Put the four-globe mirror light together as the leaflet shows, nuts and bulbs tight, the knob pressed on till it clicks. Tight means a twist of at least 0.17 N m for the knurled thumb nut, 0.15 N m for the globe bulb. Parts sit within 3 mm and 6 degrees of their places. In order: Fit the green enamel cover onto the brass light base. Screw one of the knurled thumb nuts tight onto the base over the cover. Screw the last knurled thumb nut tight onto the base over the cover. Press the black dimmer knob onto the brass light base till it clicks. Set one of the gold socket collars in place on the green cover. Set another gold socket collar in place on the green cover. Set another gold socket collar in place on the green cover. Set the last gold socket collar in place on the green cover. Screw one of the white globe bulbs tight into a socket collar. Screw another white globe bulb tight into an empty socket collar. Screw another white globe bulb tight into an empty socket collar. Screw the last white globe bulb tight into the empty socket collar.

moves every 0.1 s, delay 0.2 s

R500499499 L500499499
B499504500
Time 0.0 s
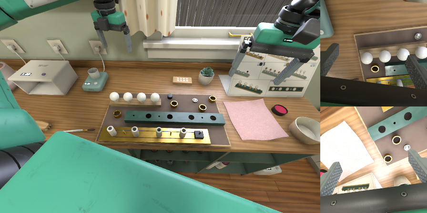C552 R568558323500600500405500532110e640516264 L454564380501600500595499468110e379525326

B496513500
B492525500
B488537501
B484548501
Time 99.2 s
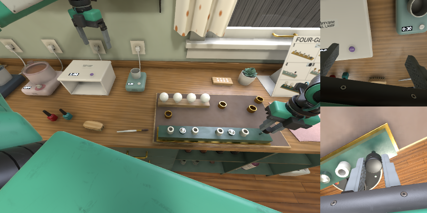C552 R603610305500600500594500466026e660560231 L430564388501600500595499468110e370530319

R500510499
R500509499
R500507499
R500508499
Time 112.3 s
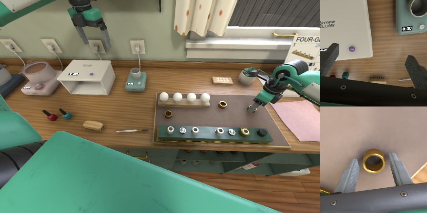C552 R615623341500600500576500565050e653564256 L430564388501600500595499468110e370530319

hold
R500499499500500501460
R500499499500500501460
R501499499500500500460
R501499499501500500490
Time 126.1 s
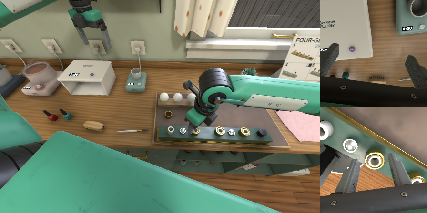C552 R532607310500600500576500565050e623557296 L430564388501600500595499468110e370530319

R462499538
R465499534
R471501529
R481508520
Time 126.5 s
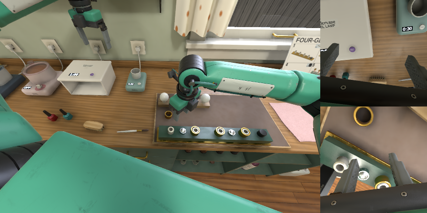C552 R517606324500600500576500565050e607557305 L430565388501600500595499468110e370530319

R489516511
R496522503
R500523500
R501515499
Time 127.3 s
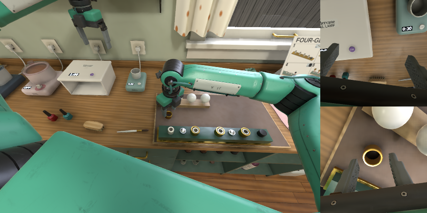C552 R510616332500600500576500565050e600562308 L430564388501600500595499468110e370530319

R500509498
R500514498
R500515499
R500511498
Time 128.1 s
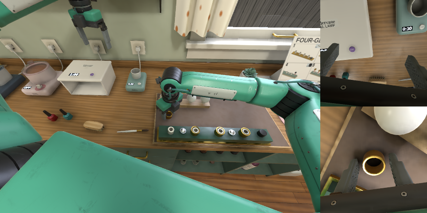C552 R509623332500600500576500565050e600566308 L430564388501600500595499468110e370530319

R501499498500500500460
R501499498500500500460
hold
hold
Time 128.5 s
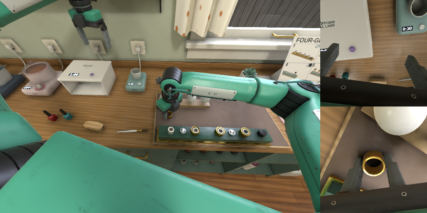C552 R509623332500600500576500565035e600566308 L430564388501600500595499468110e370530319

hold
R500486499
R500472499
R500456499
R501449497
R501452494
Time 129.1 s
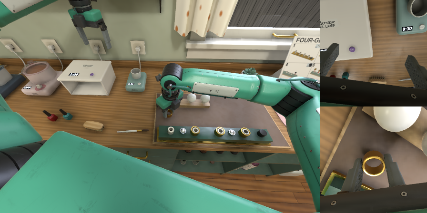C552 R509613332500600500576500565035e600561308 L430564388501600500595499468110e370530319

R502463488
R503477476
R503487464
R504495453
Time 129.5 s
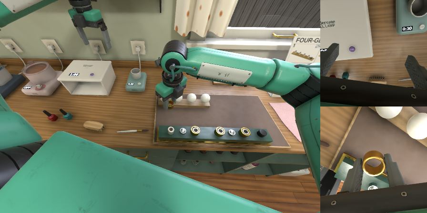C552 R510598327500600500576500565035e601552308 L430564388501600500595499468110e370530319

R505499450
R504504459
R502507473e502502499
R501505487e503500499
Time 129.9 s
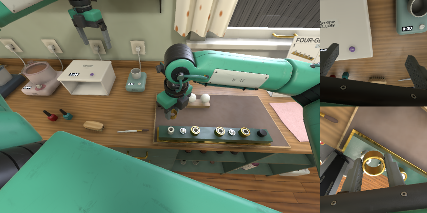C552 R511597311500600501576500565035e604552307 L430564388501600500595499468110e370530319

hold
hold
hold
R498505501
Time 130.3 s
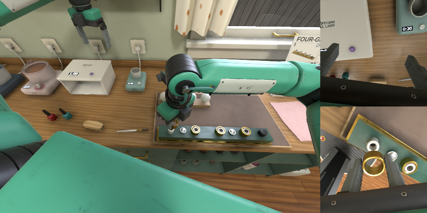C552 R512597306500600500576500565035e605550306 L430563388501600500595499468110e370529319

R496510503
R497517503
R499520501
R500519499
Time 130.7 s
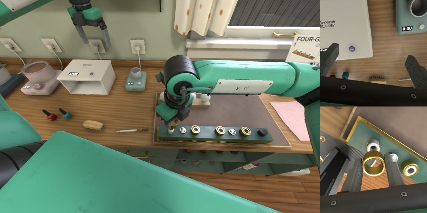C552 R510600307500600500576500565035e603552307 L430563388501600500595499468110e370530319

R501514498
R501512498
R500512499
R500513499
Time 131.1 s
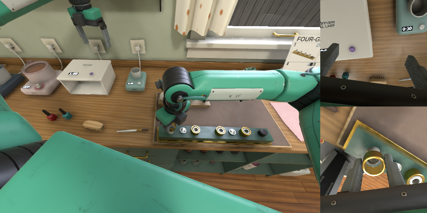C552 R510609307500600500576500565035e604557307 L430563388501600500595499468110e370530319

R500513499
R501509499
hold
hold
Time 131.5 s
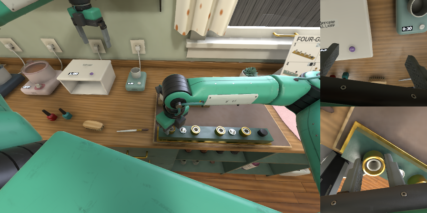C552 R510614307500600500576500565035e604560307 L430563388501600500595499468110e370530319

R500500499500500500510
hold
hold
hold
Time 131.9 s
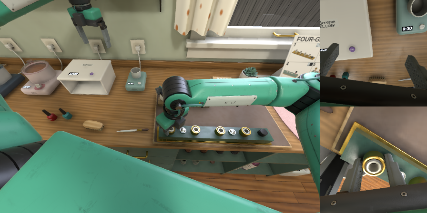C552 R510614307500600500576500565045e604560307 L430563388501600500595499468110e370530319

R501493498500497500500
R501482498500490500500
R501469499500482500500
R500457499500474500500
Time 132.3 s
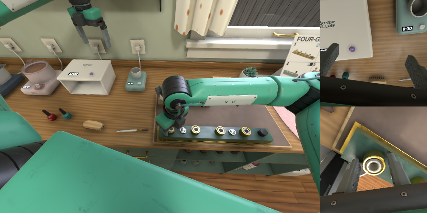C552 R510611307500600500572500569045e604558307 L430563388501600500595499468110e370530319

R500450500500469500500
R500450502500467500500
R500457509500467500500e496478500
R499466518500466500500e496470498
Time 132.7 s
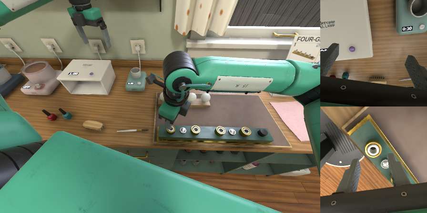C552 R510592308500600500538500592045e603548307 L430563388501600500595499468110e370530319

R497476529500466500515e493478500
R496486539500465500500e490493503
R495493547500464500500e485505507
R495498551500463500500e484498506
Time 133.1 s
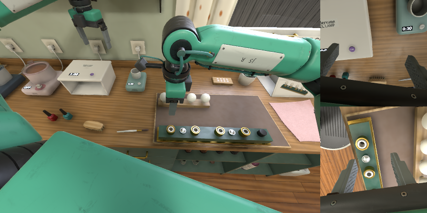C552 R509582320500600500490500599060e601541307 L430564388501600500595499468110e370530319

R495501551500465500500e483491505
R495503549501466500500
R496509542501471500500
R497519533501477500500
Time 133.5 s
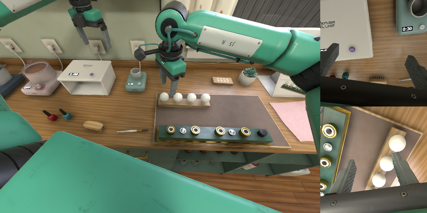C552 R506582341500600499442501582060e594539309 L430564388501600500595499468110e370530319

R498530523501484500500
R499540512501491500500
R500540504501496500500
R501532500
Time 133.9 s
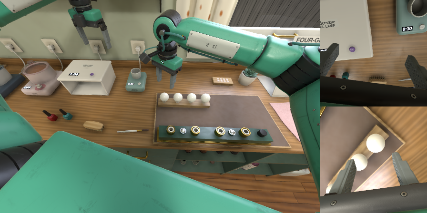C552 R505597352500600499424501565060e590546312 L430564388501600500595499468110e370530319

R501520499
R501509499
hold
hold
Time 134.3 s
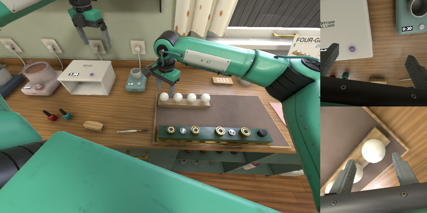C552 R505604352500600500423500564060e590552312 L430564388501600500595499468110e370530319

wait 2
R499504497
R498510496
R499517497
R500521499
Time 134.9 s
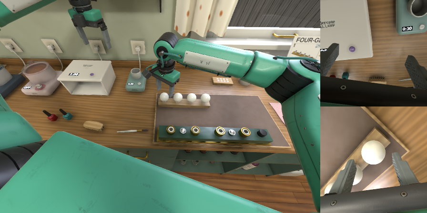C552 R504606352500600500423500564060e590553312 L430564388501600500595499468110e370530319

R501523499
R501521498
R501514499
R501506499
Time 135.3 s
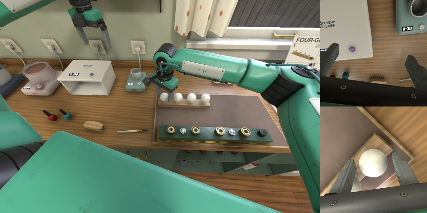C552 R504616351500600500423500564060e590558312 L430564388501600500595499468110e370530319

R500501499
R500500498
R500500498500500500478
R501499499
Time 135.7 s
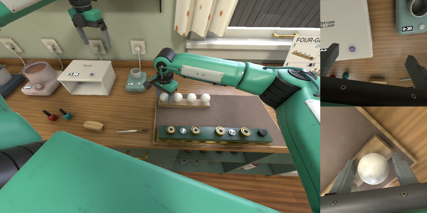C552 R504617351500600500423500564060e590559312 L430564388501600500595499468110e370530319

hold
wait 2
R500499498500500501494
hold
hold
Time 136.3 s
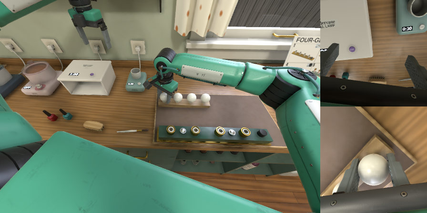C552 R504617352500600500423500564043e590559312 L430564388501600500595499468110e370530319

R501499499
R501497499500498500500
R501487499500489500500
R501473499500478500500
R501459497501465500500
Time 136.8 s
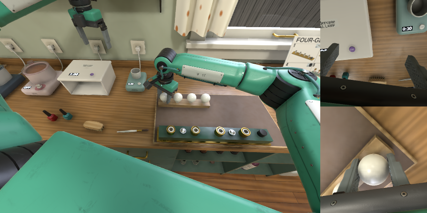C552 R504617351499600500421500562043e590558312 L430564388501600500595499468110e370530319

R501451493501455499500
R502455485500452499500
R503465475499453499500
R506478463499454500500
